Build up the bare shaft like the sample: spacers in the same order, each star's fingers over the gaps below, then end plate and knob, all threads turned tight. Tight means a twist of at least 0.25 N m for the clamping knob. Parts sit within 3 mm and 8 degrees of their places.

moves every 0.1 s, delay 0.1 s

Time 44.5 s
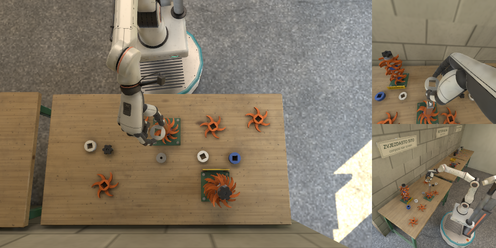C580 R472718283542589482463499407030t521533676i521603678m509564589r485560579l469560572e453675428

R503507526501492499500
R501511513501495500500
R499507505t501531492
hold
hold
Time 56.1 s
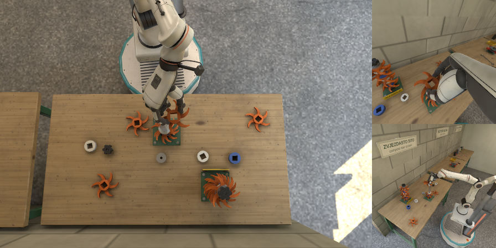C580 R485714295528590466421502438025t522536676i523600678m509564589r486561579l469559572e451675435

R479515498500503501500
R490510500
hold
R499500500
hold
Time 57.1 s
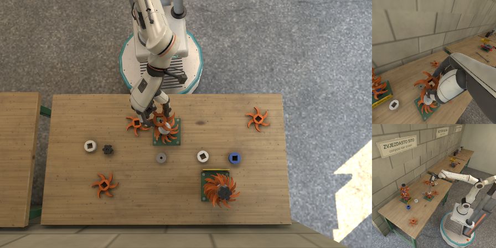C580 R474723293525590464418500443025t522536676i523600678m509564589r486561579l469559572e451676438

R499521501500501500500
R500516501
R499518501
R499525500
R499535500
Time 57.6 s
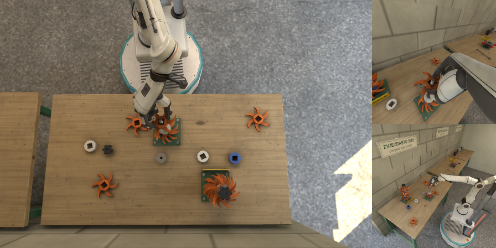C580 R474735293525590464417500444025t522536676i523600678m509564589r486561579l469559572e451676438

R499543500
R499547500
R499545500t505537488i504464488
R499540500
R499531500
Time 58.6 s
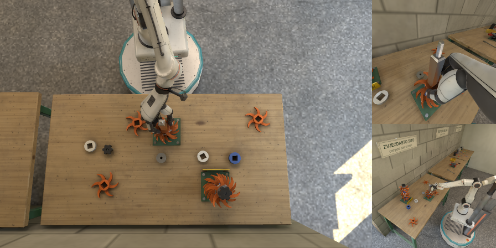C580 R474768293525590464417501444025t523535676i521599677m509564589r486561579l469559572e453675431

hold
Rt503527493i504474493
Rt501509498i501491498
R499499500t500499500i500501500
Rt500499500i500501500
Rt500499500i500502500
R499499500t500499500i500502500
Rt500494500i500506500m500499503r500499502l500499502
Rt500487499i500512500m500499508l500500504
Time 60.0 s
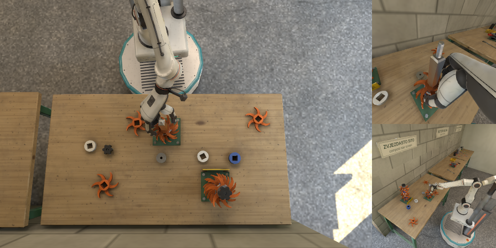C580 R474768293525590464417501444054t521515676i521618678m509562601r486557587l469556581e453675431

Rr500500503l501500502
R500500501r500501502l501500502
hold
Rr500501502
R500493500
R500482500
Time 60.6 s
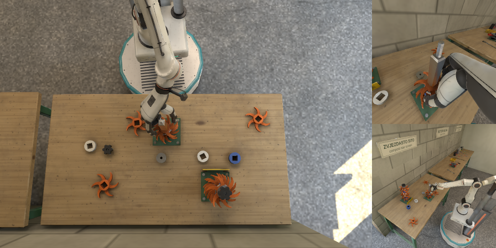C580 R474768294525590464417501444054t521515677i521618678m509562605r486556593l470556585e453675431

R499467501
R499454501
R500447501
R500445500
R500445500
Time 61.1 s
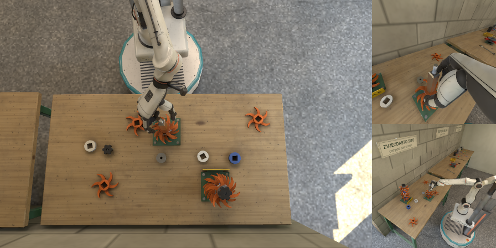C580 R474749294525590464417500444054t521515677i521618678m509562605r486556594l470556585e451675436

R501444499
R508451493500498500500
R521464480500496500500
R532480470500494500500
R539497466499493499500
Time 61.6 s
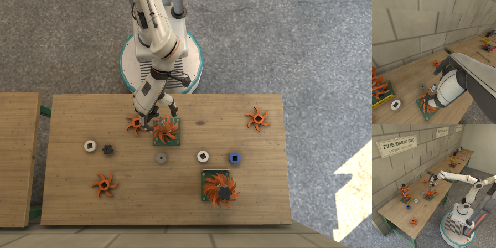C580 R480721288526590465419500441054t521515677i521618678m509562605r486556594l470556585e453675429

R541511468499492499500
R541523473499492499500
R538532477498493499500
R534538481498494499500
R530542482498494499500
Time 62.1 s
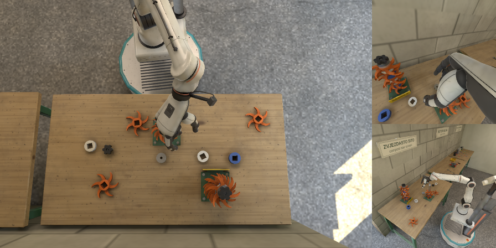C580 R500730274530590468427500432054t521515677i521618678m509562605r486556594l470556585e460677416

R528545483498495499500
R525548484499496499500
R521549486499496499500
R517551488499496499500
R513554491
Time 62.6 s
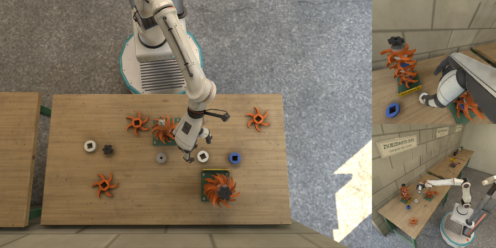C580 R515754265533590470433500426054t521515677i521618678m509562605r486556594l470556585e466680404

R508555494499499499500
R504555497499499499500
R502549500
R500538501
R499524502
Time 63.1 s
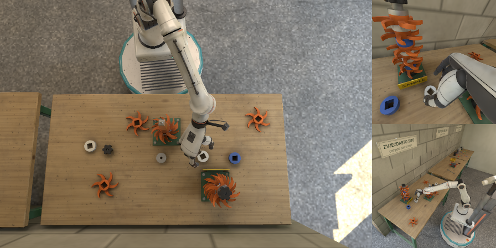C580 R520784262535589471436500423054t521515677i521618678m509562605r486556594l470556585e472686393

R499510501
R499502501
hold
hold
hold
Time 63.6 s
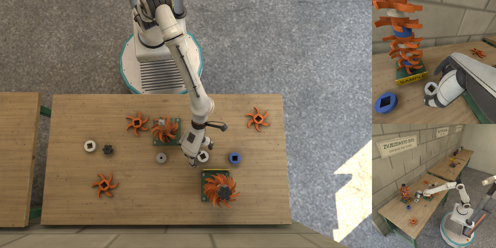C580 R520789262535589471436500423054t521515677i521618678m509562605r486556594l470556585e473687392

R499505501t500503500i500497500
R499512501t500505500i500494500
R499518501t500505500
R499518501t500505500i500496500
R498515501t500507500i501493500m500500499r499501499l500500499
R499509501t500501500i500499500m500500501r499501500l500499500
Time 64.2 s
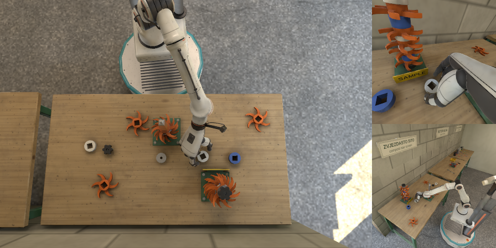C580 R519797262535589471436500423044t521521677i521611678m509562605r486556594l470556585e474689389

Rl500500501
Rt500498500r500500501l500500501
R499499500
Rl500500499
hold
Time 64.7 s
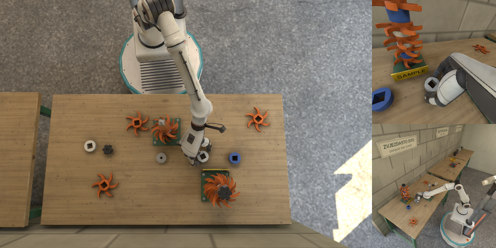C580 R519799262535589471436500423043t521522677i521610678m509562606r486557594l469555585e475689388

R499499501
Rt500507500i500495500l501500500
R499500501t500513500i500489500
Rt499513500i500489500
Rt500504499i501497500m500500499r500500499
Rt500517496i502485497m500500496r500501497l500501497
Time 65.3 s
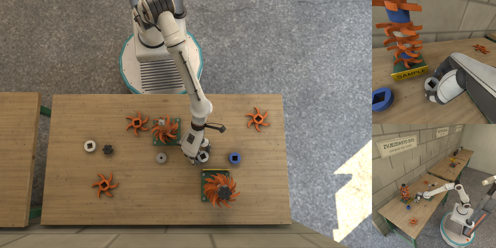C580 R519799262535589471436500423032t522530677i521603678m509562606r486557594l470555585e475689388

Rt502531492i504470492m500499495r500500496l501500496
Rt503538489i505463489m500500495r500500496l501501496
Rm500500495r500500496l501501496
Rt503539488i505462488m500500495r500500496
Rm500500496r500501496l500501497
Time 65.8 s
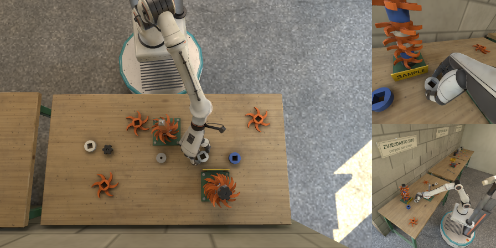C580 R519799262535589471436500423028t522532676i522602678m509561597r486557587l470557578e475689388

Rm500500496r500501496l500501497
R499494500m500500496r500501496l500501497
R499484501m500500496r500501496l500501497
R499470501
R499459501t503537489i504463489m500502498r499501497l500501498
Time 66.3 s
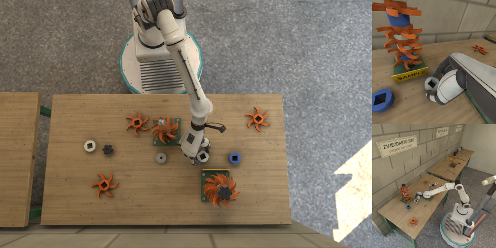C580 R519795262535589471436500423028t522532676i522602678m509561592r486558582l469559574e474688389

R498453503500502500500
R496451506500505500500i505464489m500502498r499502498
R494451509500508500500t503536490r500502499
R491452512500512500500t503535490i505465490r500502499
R489453516501515500500
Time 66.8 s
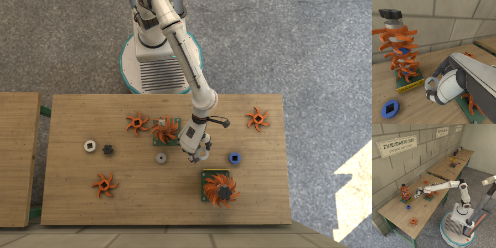C580 R516767265531589466427500432030t522532676i522602678m509564589r486561579l469559573e470682400

R487456518501517500500
R485457519501516500500
R482456520500514500500
R479455520500512500500
R479456520501509500500t504534491i505466490
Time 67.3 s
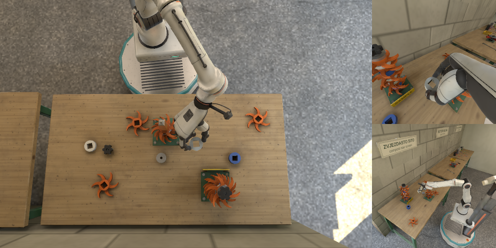C580 R507743275521589459411500455030t522532676i521602678m509564589r486561579l469559572e467679409

R476458521501506500500
R472459521501504501500
R467464521
R462470521
R457476521
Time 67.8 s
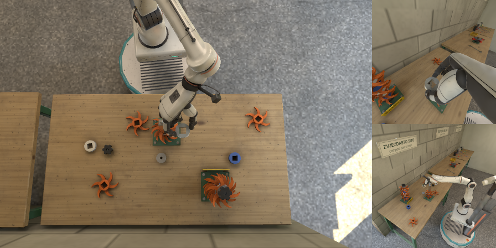C580 R493724285518589459408500460030t523532676i522602678m509564589r486561579l469559572e460676418

R456481520500500500500
R462491517500499500500
R472502512
R485507506
R495505502
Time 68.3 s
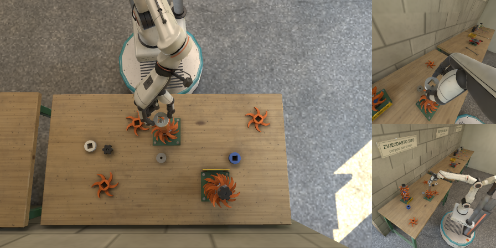C580 R475720293520589459409501459030t523532676i522602678m509564589r486561579l469559572e452675433

R499501501
hold
hold
R500508500500500501500
R500517500500501502500
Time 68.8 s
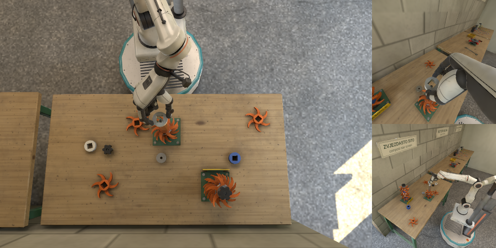C580 R474720293519589459409500459030t523532676i522602678m509564589r486561579l469559572e452675434

R500522500
R499522500
R499519500500500501500
R499516501
R500516501
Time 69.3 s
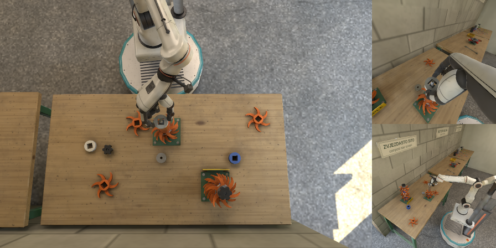C580 R474733293516590459408498460030t523532676i522602678m509564589r486561579l469559572e452675433

R499518501
R499527500
R499537500
R499543500
R499541501
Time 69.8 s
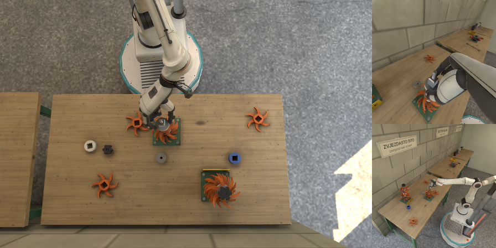C580 R474750293516590459408498460030t523532676i522602678m509564589r486561579l469559572e453675431

R499535501
R499527501
R499517501
R499510500
R499504500
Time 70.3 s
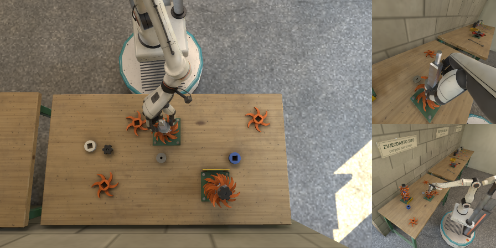C580 R474763293516590459409498460030t523532676i522602678m509564589r486561579l469559572e454675428

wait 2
Rt501526494i503474494
R500499500t500509499i501491499
Rt500499500i500501500
Rt500499500i500501500
Rt500499500i500501500
Rt500498500i500502500
R499499501t500493500i500505500m500499503r500499502l500499502
Rt499487500i500512500m500499508l500500504
